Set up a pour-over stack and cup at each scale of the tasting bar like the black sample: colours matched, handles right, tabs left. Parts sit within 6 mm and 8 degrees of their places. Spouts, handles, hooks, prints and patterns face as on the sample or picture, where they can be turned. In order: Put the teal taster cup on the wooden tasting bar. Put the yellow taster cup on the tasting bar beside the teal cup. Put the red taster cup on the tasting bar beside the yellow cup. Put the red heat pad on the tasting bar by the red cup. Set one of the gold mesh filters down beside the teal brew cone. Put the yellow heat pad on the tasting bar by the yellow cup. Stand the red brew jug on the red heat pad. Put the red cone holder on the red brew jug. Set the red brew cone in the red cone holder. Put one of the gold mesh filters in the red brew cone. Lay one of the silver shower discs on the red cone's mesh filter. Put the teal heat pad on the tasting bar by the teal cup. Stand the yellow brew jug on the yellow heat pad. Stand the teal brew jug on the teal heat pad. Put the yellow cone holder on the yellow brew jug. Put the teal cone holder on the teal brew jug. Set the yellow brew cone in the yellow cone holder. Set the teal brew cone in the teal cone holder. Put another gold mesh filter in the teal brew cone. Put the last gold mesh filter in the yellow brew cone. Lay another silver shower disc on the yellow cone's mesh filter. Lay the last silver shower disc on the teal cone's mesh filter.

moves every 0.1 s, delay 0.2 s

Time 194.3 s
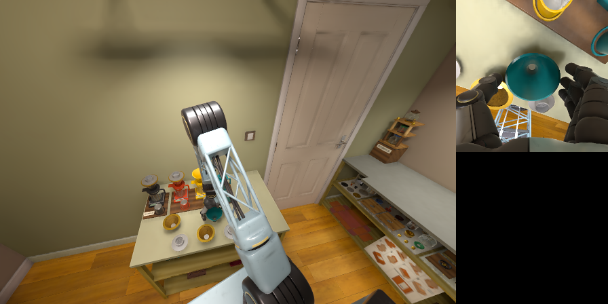C535 R477729397502600501579498561108t500432677i530572678m500564679r470572678e482552356

Rm500488500
Rt500506500
hold
Rm500490501
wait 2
R501486502
R501472506
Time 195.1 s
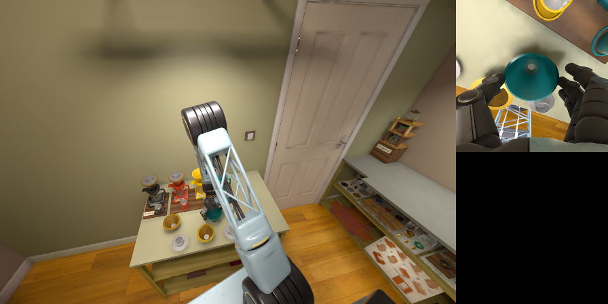C535 R477730397502600501579498561105t500433676i530572678m500562679r470572678e482552356

R502458514
R504454523
R506455534
R507459540
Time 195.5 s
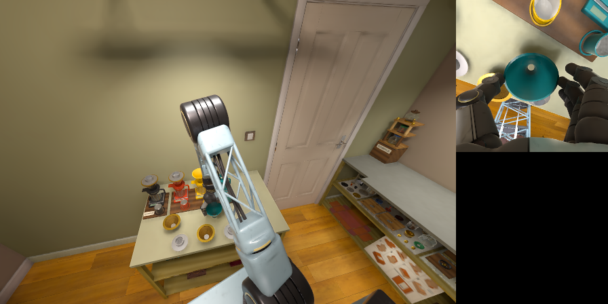C535 R478715402501600501579498561105t500433676i530572678m500562679r470572678e485543349

R507463544
R508466546
R508470547
R509472549
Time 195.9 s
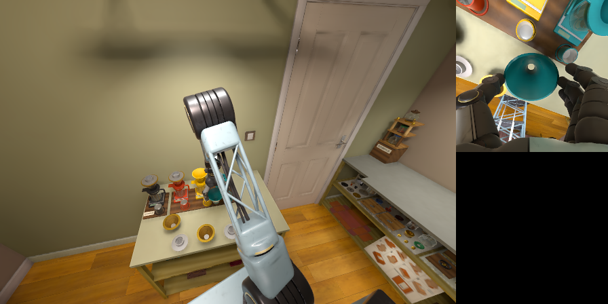C535 R481700419502600501579498561105t500433676i530572678m500562679r470572678e489540347

R508474550
R508474550
R509474550
R509477551
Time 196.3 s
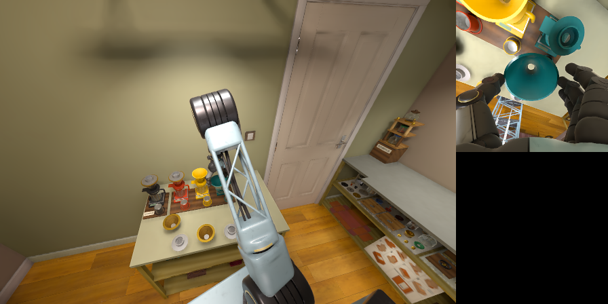C535 R484689439502600501579498561105t500433676i530572678m500562679r470572678e492543352

R509487550
R508499546
R506511532
R503518516
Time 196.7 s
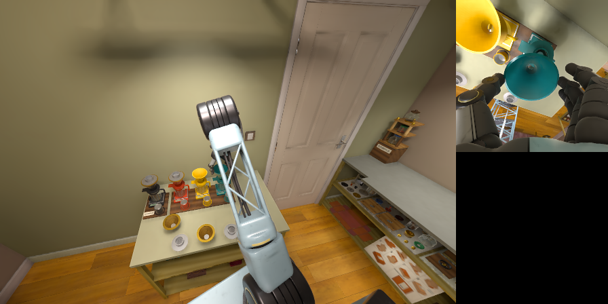C535 R487683459502600500579498561105t500433676i530572678m500562679r470572678e494551362

R500514504
hold
hold
R501499499
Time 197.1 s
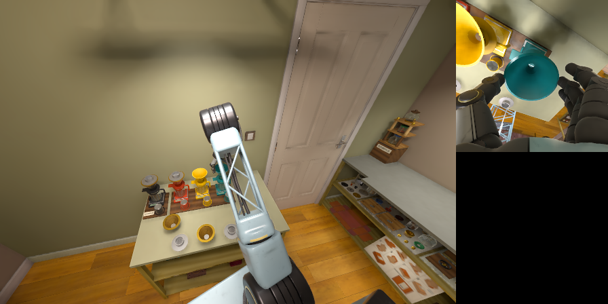C535 R488688464502600501579498561105t500433676i530572678m500562679r470572678e494556366

hold
R500500500
R501501501
R501503501
R501504501
